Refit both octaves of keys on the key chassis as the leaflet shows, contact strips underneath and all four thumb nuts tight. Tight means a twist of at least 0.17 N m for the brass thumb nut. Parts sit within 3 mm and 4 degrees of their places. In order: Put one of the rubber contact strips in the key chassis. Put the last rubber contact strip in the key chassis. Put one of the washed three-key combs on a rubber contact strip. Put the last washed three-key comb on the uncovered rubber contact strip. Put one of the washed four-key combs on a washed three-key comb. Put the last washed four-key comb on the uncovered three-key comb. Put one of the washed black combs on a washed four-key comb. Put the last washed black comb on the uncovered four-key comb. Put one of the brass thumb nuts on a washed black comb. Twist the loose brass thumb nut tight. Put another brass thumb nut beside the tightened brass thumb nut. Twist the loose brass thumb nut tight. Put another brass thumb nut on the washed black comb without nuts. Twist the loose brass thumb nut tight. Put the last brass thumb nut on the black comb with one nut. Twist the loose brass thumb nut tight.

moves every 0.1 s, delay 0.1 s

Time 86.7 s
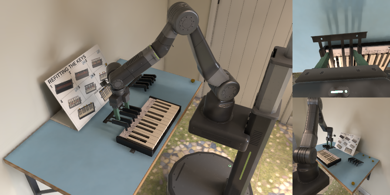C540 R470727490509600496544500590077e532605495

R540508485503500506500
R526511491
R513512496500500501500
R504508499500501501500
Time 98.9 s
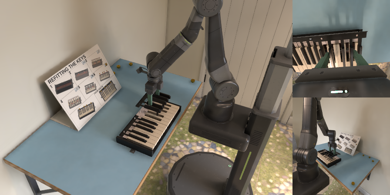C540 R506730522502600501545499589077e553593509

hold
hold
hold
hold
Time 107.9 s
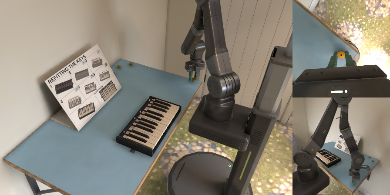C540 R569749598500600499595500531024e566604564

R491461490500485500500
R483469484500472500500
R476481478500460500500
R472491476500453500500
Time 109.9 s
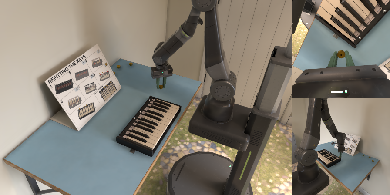C540 R515731551500600501406500465024e554594522

R472503476499452500500
R475506478499457500500
R482510484500470501500
R490512491500483501500
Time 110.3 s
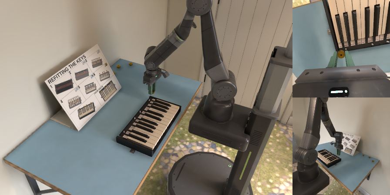C540 R503732541500600501451501413024e547596517

R496508497500493500500
R499503500500498500500
R501500500
R502499500
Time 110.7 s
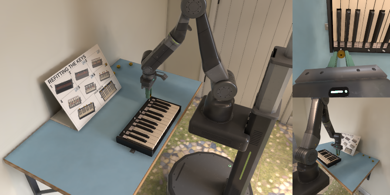C540 R499736538500600501465501406024e542598517

hold
hold
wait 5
R501499501
hold
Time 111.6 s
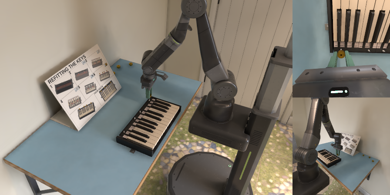C540 R500736538500600501465501406024e542598517

hold
R501500500
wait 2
R501504500499500500500
R502508499
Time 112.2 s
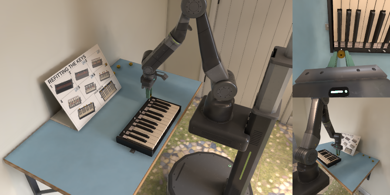C540 R500736539500600501465501406024e542598517

R502510500
R501509500
R500508500
R501506499
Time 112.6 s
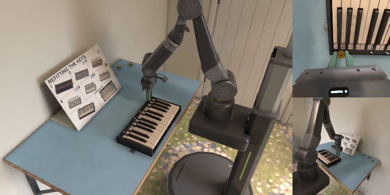C540 R500740539500600500465500406024e539600517

R501504499
R501501500
hold
hold
R501501500500524500500
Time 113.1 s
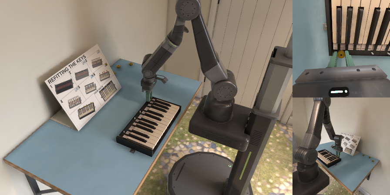C540 R500742539500600500465500406024e537601518

R501501500500549500500
R502501500500560500500
R502501500500562500500
R502501500500562500500
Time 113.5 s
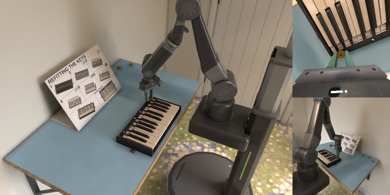C540 R500742539500600500421500439024e537601518

R502501500500561500500
R502501500500561500500
R502501500501562500500
R502501500501562500500
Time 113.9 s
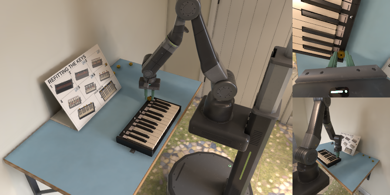C540 R500742539500600500403500524024e537601518

R502501500500561500500
R502501500500561500500
R502501499500562500500
R501501499500562500500
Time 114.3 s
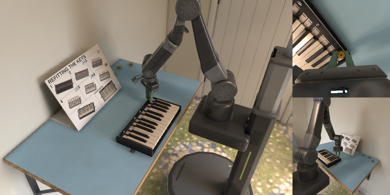C540 R500742539500600500458500591024e537601517

R501501499500562500500
R501501499500561500500
R501501499500561500500
R501500499500562500500
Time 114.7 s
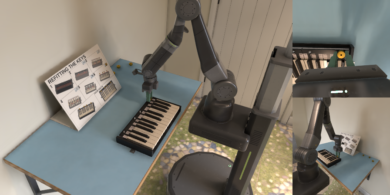C540 R500742538500600500545500589024e537601517

R501500499500562500500
R501500500500561500500
R501500500500561500500
R501500500500561500500
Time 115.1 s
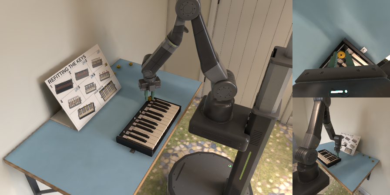C540 R500742538500600499598500520024e537601518

R501500500500561500500
R501500500500561500500
R501500500500561500500
R501500500500561500500
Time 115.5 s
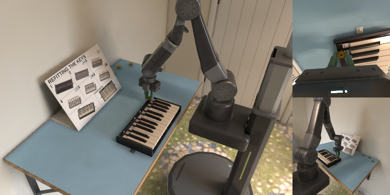C540 R500742538500600499577500436024e537601518

R501500500500557500515
R501500500500536500507
R501500500500513500500
hold
